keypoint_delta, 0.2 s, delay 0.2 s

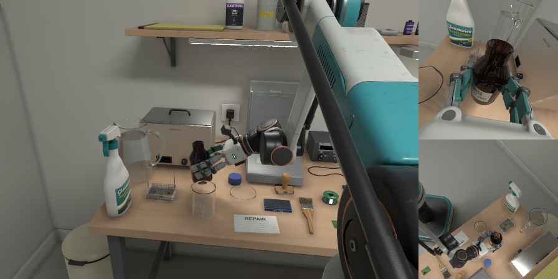R -18 481 868, -84 52 16, 17 -4 99, 69. Camera 583, 1 41 91, 100 -2 0

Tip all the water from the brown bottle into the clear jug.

R512549492490474508483481479
